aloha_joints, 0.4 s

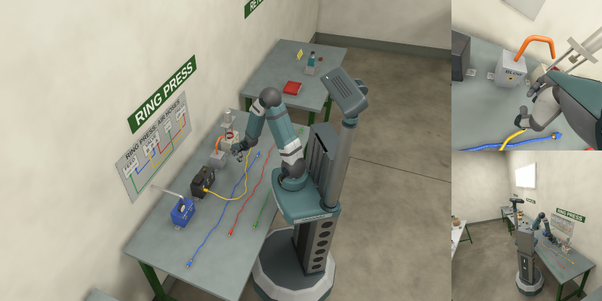R joints 61 23 142 -20 11, 275 -343 81, 9 8 -99, 34 -94 -4, 14, tips 17 26 106, 17 68 107, 7 43 75. Torso joints 661. Base. Camera 477 1004 1473, -8 -71 -70, -98 17 -7
[1.064, 0.394, 2.480, -0.347, 0.196, 0.15, 0.017, 0.026, 0.106, 0.017, 0.068, 0.107, 0.007, 0.043, 0.075, 0.661, 0.000, 0.000, 0.000]

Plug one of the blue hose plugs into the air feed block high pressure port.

[1.246, 0.487, 2.477, -0.528, -0.404, 0.15, 0.017, 0.027, 0.106, 0.017, 0.068, 0.107, 0.007, 0.043, 0.075, 0.661, 0.000, 0.000, 0.000]
